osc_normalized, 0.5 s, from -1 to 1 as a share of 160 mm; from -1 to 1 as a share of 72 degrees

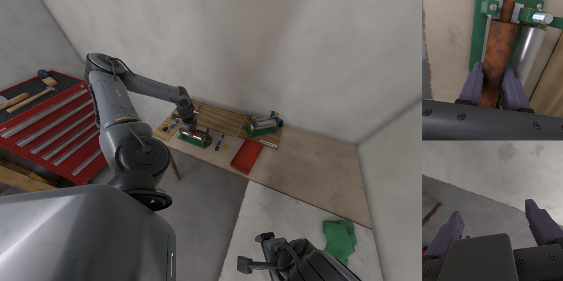R 319 24 243, 0 0 -100, 0 -100 0, 94. L 136 676 78, 7 12 -99, 54 83 14, 29. Base. Head 82 52. Camera 171 74 754, 9 61 -79, 99 -14 0

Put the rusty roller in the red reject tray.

[0.000, 0.000, 0.000, 0.000, 0.000, 0.000, -1.00, 0.002, 0.002, 0.122, 0.000, 0.000, 0.000, 1.00, 0.000, 0.000, 0.000, 0.000, 0.000]
